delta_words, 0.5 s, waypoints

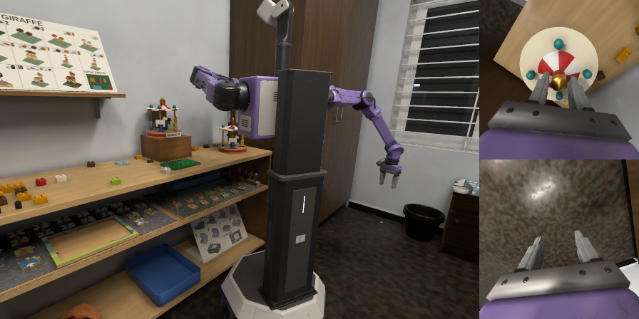R 868 468 1356, 0 100 0, -48 0 88, 60. L -38 146 1574, 0 100 0, -99 0 14, 38. Base. Camera 1120, 1 24 97, 100 -3 0

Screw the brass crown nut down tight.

R right 0 L up 1 ccw 56
